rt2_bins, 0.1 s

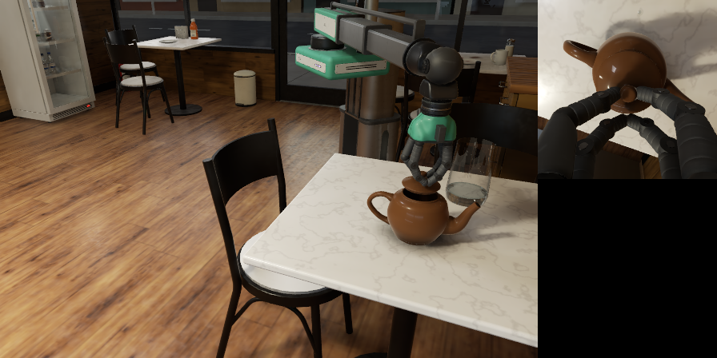R 285 986 919, 0 0 -100, -95 32 0, 13, tips 19 -13 146, 18 16 146, -18 4 146, -18 -6 146. Camera 891 1688 1332, -29 -86 -43, -95 33 -2

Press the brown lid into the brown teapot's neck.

0 128 128 127 128 128 128 255 128 128 128 128 128 128 128 128 128 128 128 128
